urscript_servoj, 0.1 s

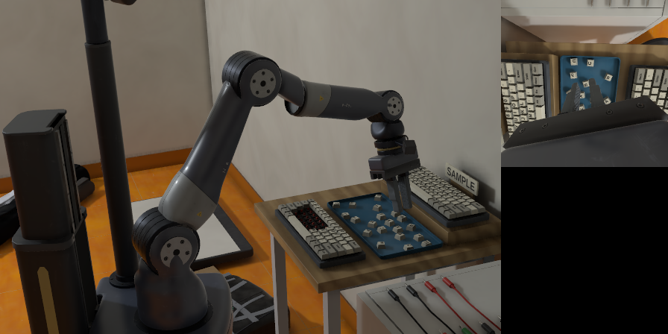R joints -28 40 65 -17 73 85, 563 196 92, 16 -23 -96, -80 -61 1, 20. Torso joints 373. Camera 300 -1347 816, -4 93 -37, 100 2 -6
servoj([-0.4867, 0.7009, 1.1410, -0.2965, 1.2742, 1.4881])
rq_move(209)
set_torso([0.373])

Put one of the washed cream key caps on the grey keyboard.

servoj([-0.4777, 0.8338, 1.0201, -0.3512, 1.2979, 1.6334])
